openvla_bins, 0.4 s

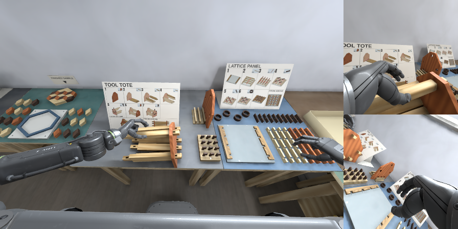R 485 130 467, -17 27 95, -37 -91 20, 31, tips 13 17 104, 20 61 106, 5 61 105, -8 34 55, -18 32 50. L -117 70 544, 74 32 59, 3 86 -50, 39, tips 13 -13 104, 20 -65 106, 5 -65 105, -8 -34 55, -18 -33 50. Base. Camera 671, 0 -63 -78

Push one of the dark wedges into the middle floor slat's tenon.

128 128 128 128 128 128 97 128 128 128 128 128 128 128 128 128 128 128 128 128 128 128 69 125 98 128 128 128 123 128 128 128 128 128 128 128 128 128 128 128 128 128 128 128 128 128 128
